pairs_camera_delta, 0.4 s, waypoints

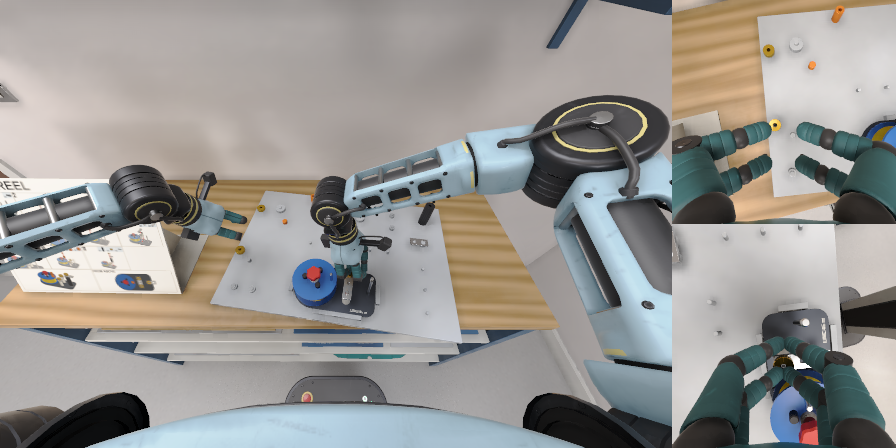R 48 108 536, 24 66 71, -26 75 -60, 0, tips 19 -6 130, 19 7 130, -19 5 129, -19 -8 129. L -264 8 551, 11 24 97, 97 20 -16, 21, tips 19 18 109, 19 -18 109, -19 -19 109, -19 19 109. Base. Head 0 52. Camera 582, 0 -62 -78

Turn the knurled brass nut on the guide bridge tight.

R: position x=-6 y=+10 z=-2 rotation rx=-0.6 ry=+30.3 rz=+37.1 thumb thumb_x=+0 thumb_y=+1 thumb_z=-1 index index_x=+0 index_y=-4 index_z=-1 middle middle_x=+0 middle_y=-3 middle_z=-1 ring ring_x=+0 ring_y=+1 ring_z=+0 | L: position x=+0 y=+0 z=+1 rotation rx=-0.1 ry=+0.0 rz=+0.0 grip=+1 index index_x=+0 index_y=+0 index_z=-1 middle middle_x=+0 middle_y=+0 middle_z=+0 ring ring_x=+0 ring_y=+0 ring_z=+0 | base forward=+0 left=+0 turn_left=+0.0
